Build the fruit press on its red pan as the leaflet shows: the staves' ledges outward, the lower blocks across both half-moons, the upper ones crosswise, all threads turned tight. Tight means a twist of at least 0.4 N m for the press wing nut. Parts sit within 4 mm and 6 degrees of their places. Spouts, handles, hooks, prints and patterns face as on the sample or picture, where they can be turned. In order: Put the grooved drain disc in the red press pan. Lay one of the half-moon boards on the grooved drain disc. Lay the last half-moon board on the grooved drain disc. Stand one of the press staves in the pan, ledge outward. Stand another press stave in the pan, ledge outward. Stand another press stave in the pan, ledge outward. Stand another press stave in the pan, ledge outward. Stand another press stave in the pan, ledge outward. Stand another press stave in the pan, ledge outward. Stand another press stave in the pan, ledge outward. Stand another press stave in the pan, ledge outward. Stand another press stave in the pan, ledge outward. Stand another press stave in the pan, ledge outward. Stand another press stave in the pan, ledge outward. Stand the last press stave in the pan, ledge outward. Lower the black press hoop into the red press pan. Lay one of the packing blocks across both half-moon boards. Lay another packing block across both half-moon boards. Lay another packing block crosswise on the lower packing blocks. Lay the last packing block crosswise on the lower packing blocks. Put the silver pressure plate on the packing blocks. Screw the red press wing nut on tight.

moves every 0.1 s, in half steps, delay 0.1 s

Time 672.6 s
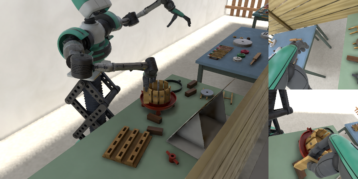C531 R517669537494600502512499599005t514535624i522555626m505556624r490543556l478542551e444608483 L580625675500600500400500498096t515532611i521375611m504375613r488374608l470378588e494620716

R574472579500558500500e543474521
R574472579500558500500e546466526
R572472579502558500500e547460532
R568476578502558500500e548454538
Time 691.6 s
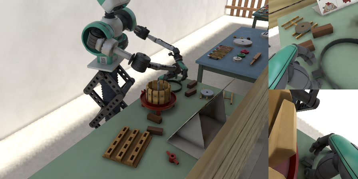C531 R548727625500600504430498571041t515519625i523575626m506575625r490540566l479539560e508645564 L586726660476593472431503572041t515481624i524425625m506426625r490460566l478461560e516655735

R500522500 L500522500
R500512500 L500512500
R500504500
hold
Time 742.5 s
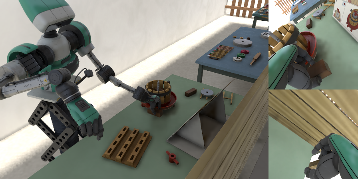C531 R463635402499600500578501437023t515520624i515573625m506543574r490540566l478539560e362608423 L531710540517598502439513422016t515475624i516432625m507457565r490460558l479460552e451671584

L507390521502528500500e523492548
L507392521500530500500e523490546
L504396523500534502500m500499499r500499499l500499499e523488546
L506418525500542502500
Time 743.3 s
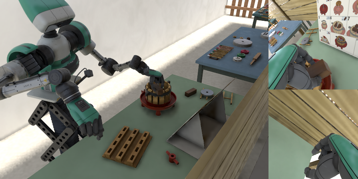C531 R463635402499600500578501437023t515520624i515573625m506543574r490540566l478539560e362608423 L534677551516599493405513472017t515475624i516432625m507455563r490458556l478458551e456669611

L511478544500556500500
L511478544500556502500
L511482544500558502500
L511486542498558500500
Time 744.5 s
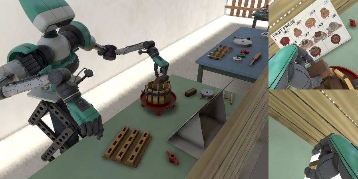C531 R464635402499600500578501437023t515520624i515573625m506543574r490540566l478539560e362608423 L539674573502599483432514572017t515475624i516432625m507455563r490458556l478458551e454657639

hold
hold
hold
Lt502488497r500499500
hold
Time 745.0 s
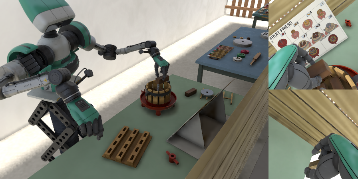C531 R463635402499600500578501437023t515520624i515573625m506543574r490540566l478539560e362608423 L539674573501599483434514574017t515475624i516432625m507455563r490458556l478458551e455657639

L498502502
hold
hold
hold
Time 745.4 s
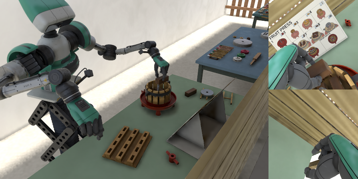C531 R464635402499600500578501437023t515520624i515573625m506543574r490540566l478539560e362608423 L539675573501599483434514574017t516475624i516432625m507455563r490457556l478458551e454657639

L498502502503500494500
L497512504505500493500
L497534506505498493500
L497558504
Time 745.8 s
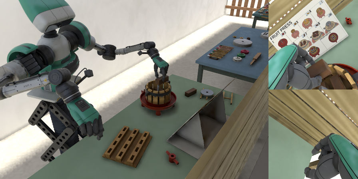C531 R463635402499600500578501437023t515520624i515573625m506543574r490540566l478539560e362608423 L539678574505599485434514574017t516475624i516432625m507455563r490457556l478458551e452658640

L498570502502500498500
L500570502
L500560500
L500548500
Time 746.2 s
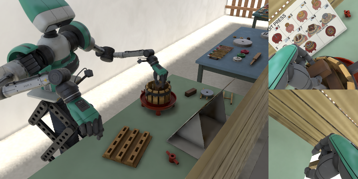C531 R463635402499600500578501437023t515520624i515573625m506543574r490540566l478539560e362608423 L539692574506599486435514574017t517475624i516432625m507455563r490457556l478458551e449661639

L500534502
L500524502
L500512500
hold
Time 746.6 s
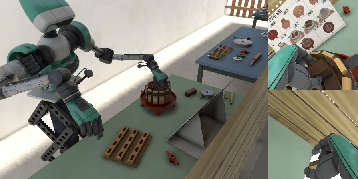C531 R463635402499600500578501437023t515520624i515573625m506543574r490540566l478539560e362608423 L539697574506599486434514574017t517475624i516432625m507455563r490457556l478458551e448663639

hold
Lt499491498i501508498
Lt500497499i500503499
L500500500t500501500i500499500
Lt500501500i500499500
Lt500502500i500498500
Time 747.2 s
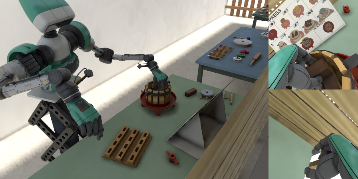C531 R463635402499600500578501437023t515520624i515573625m506543574r490540566l478539560e362608423 L539698574506599487434514574019t517477624i515430625m507455563r490457556l478458551e448663639

Lt500502500
Lt500502500i500499500
hold
Li500499500m500501502r500501501l500501501
Lt499501500m500501505r500501504
Li500499500m500500506l500501504
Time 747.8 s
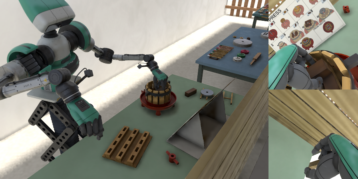C531 R463635402499600500578501437023t515520624i515573625m506543574r490540566l478539560e362608423 L539698574506599486435514574022t517479624i515428625m507455564r490458557l478459551e448663639

Li500499500m500500506r500501507l500501503
Lt499500500m500501505l501502504
Lm500501504r500502503l501502503
Lr500500502
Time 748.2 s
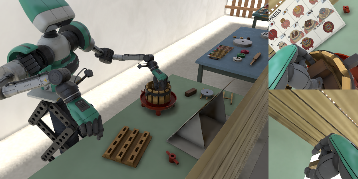C531 R463635402499600500578501437023t515520624i515573625m506543574r490540566l478539560e362608423 L539698574506599486435514574022t516479624i515427625m507456571r490459564l478461555e448663639

Lt499500500r500500501l500500502
L500498500
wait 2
Lt499500500
hold
R500506500500504500500t500494500i500506500 L500492502
R500520502500510498500 L500476502
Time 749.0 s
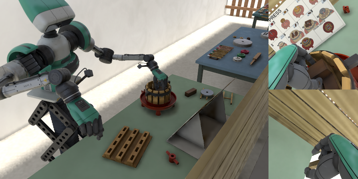C531 R463635402499600500577501437023t515520624i515574625m506543574r490540566l478539560e362608423 L539697574506599486434514574023t516480624i515427625m507457573r490460565l478461558e448663639

R499538504500520498500 L502454500
R499558506499532496500 L502430500
R501576506499542496500 L501410504500498500500t499499500
R501590508499548494500 L500396510500496500500t498499500
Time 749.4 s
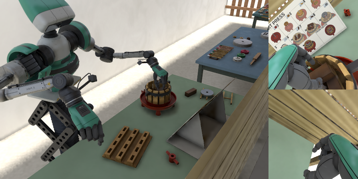C531 R463645403501600500565499424031t515515624i515579625m506543574r490540566l478539560e362610423 L539687575506599487434514574023t516480624i515427625m507457573r490460565l478461558e450659640

R500596510497552493500 L502396527502486502500
R500600510497554493500 L500408553506472503500t499500500l500500501
R502600511497554493500 L498420573505460505500t501500500m500500501r500500501
R500600510497554493500e559500495 L499426583505454505500
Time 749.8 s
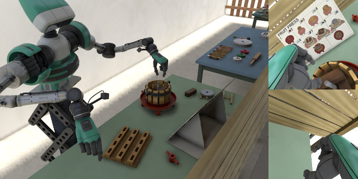C531 R464665405505600497533496406031t515515624i515579625m506543574r490540566l478539560e368611422 L539667582507599490424512564022t514479624i515427625m507457573r490460565l478461558e452652646

R500598510495554495500 L500428585507454505500l501500501
R500598510495554495500 L500428587507454507500
R502602511494554497500 L500428587507452507500
R502600511494554497500 L500428587507452507500
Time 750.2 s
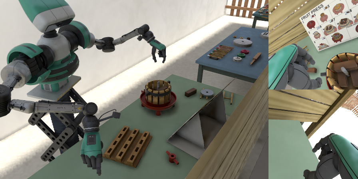C531 R464683406507599492500492400031t515515624i515579625m506543574r490540566l478539560e379612422 L539653598506600495409507540022t515479624i515427625m507457574r490460566l479461559e451646652

R502592511494550497500e584528518 L501432581505456507500
R500580510494544497500e575528522 L500440573503462507500
R501562508496536497500 L499454559503470507500e510474504
R501542506498526498500 L499464542503478505500
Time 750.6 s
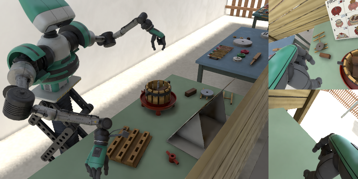C531 R464704408504599485462488408031t515515624i515579625m506543574r490540566l478539560e399619427 L538638617501600499400501506022t515479624i515427625m507457574r490460566l479461559e452636655

R500528502498514500500 L498482522502486502500
L501488508
R500502500 L500498502
R500498500500500500500
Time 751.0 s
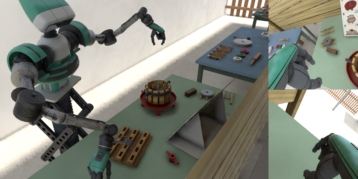C531 R464709409503599484454487412031t515515624i515579625m506543574r490540566l478539560e402622428 L538635621500600499400500498022t515479624i515427625m507457574r490460566l479461559e453635655

hold
B500502503
B501507513
B503514527
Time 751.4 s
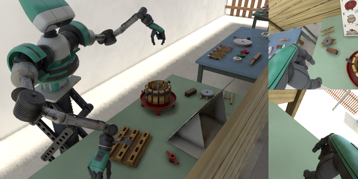C531 R465709409503599484455487412031t515515624i515579625m506543574r490540566l478539560e404622429 L538635622500600500400500497022t515479624i515427625m507457574r490460566l479461559e452635657

B505522542
B505529554
B505535564
B506538572
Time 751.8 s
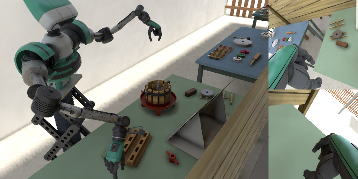C531 R487709429505599485466487407031t515515624i515579625m506543574r490540566l478539560e426622443 L532635649500600500401500485022t515479624i515427625m507457574r490460566l479461559e441635676

B506540576
L498498500 B506540578
B506540576
B506537571
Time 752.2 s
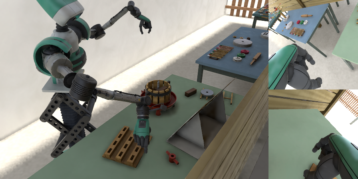C531 R518709470509599486487487402031t515515624i515579625m506543574r490540566l478539560e456622470 L514635695500600500407500463022t515479624i515427625m507457574r490460566l479461559e419635700

B505534563
B504528553
R497500495 B504522542
B503514527
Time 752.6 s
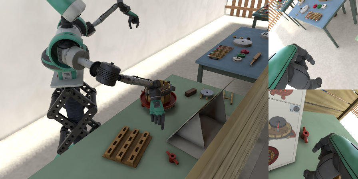C531 R536709506511599487505487401031t515515624i515579625m506543574r490540566l478539560e474622493 L493635727500600499415500448022t515479624i515427625m507457574r490460566l479461559e400635714

B502506513
B503500508
B509498515
B516498528
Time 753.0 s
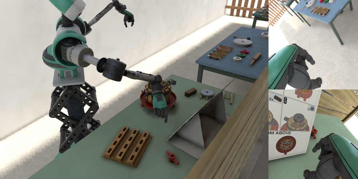C531 R540709514512599488509487401031t515515624i515579625m506543574r490540566l478539560e479622498 L487635733501600500417500444022t515479624i515427625m507457574r490460566l479461559e397635716

B523498540
B529497550
B535497558
B538496564
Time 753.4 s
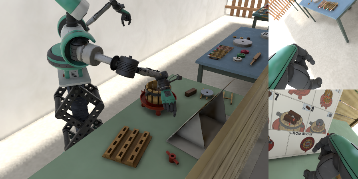C531 R558709534513599490521487403031t515515624i515579625m506543574r490540566l478539560e502622511 L479635745501600500425500434022t515479624i515427625m507457574r490460566l479461559e391635716

B540496568
B540496570
B540497570
B538497567
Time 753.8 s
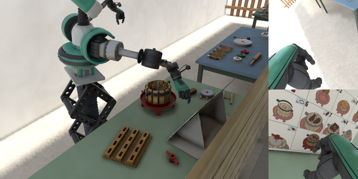C531 R583709569514599492540487409031t515515624i515579625m506543574r490540566l478539560e532622537 L465635760500600500439500421022t515479624i515427625m507457574r490460566l479461559e383635715

B536497562
B531497554
B526497544
B519498533
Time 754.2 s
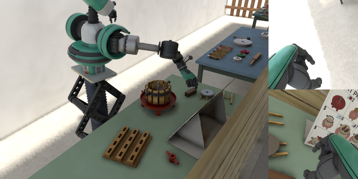C531 R598709604515599495555487417031t515515624i515579625m506543574r490540566l478539560e552622561 L449635772500600500453500412022t515479624i515427625m507457574r490460566l479461559e376635714

B512498522
hold
hold
hold
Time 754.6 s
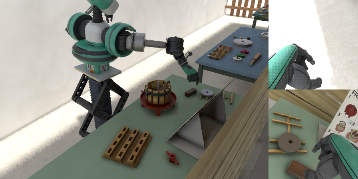C531 R601709615516599495559487420031t515515624i515579625m506543574r490540566l478539560e556622567 L443635775500600500458500409022t515479624i515427625m507457574r490460566l479461559e375635713

hold
hold
hold
R501512504
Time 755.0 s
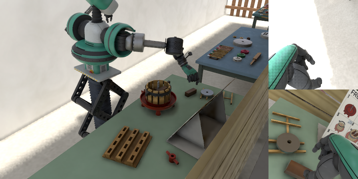C531 R601709614516599496559487420031t515515624i515579625m506543574r490540566l478539560e556622567 L443635774500600500458500409022t515479624i515427625m507457574r490460566l479461559e375635713

R503524507
R504536511500498500500
R506542515
R506540515500498500500
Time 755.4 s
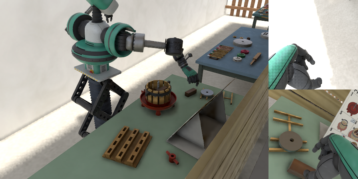C531 R602714616516599496559487421031t515515624i515579625m506543574r490540566l478539560e556626572 L443635774500600500458500409022t515479624i515427625m507457574r490460566l479461559e375635713

R504530511500498500500
R501514506
R500504500
hold
